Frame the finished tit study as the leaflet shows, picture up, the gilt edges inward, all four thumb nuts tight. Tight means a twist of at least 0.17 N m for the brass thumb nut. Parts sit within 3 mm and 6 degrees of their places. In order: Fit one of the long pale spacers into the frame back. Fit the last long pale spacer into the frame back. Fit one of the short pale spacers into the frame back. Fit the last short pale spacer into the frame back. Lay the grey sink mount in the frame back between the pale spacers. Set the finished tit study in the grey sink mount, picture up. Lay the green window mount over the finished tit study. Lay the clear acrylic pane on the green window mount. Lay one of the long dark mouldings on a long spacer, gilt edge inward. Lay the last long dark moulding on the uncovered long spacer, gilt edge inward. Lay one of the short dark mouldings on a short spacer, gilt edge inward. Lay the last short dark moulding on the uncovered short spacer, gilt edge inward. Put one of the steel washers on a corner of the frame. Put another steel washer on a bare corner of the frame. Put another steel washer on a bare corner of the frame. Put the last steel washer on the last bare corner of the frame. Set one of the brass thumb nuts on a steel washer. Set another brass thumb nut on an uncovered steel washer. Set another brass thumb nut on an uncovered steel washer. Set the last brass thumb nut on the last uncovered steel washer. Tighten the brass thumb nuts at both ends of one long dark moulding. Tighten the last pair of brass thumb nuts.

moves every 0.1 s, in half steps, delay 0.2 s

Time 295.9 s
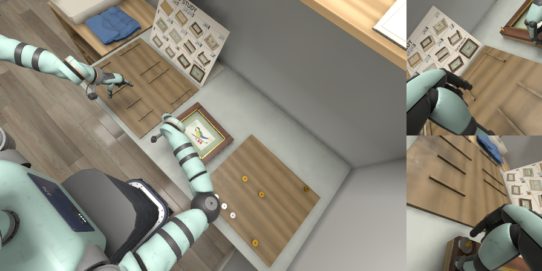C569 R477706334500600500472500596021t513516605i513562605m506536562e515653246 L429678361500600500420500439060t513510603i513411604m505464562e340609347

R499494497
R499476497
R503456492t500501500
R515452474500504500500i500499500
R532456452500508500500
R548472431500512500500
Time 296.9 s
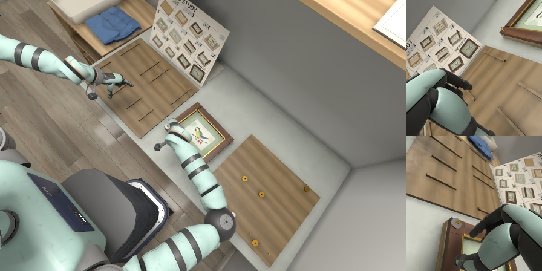C569 R488696318500600501482499598019t513517605i513562605m506536562e529647227 L429678361500600500420500439060t513510603i513411604m505464562e340609347

R561500411498518499500
R563500412497518501500
R564498411499516502500
R562498409500516500500
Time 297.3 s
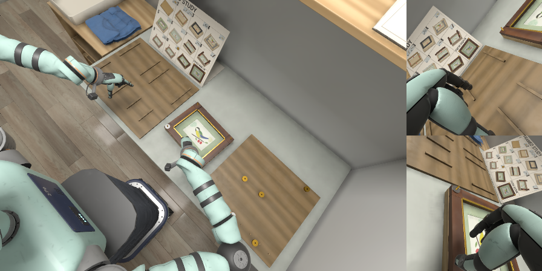C569 R503696297500600500497500600019t513517605i513562605m506536562e534644206 L429678361500600500420500439060t513510603i513411604m505464562e340609347

R561498411498516499500
R562500409497518501500
R563500412499518502500
R562498414500516500500
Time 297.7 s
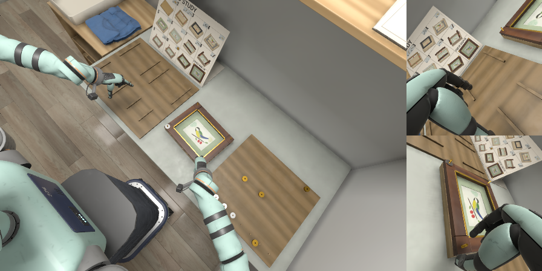C569 R515696280500600500507500600019t513517605i513562605m506536562e534636185 L429678361500600500420500439060t513510603i513411604m505464562e340609347

R559500414498516499500
R549516427498514499500
R536528445498510499500
R522520471
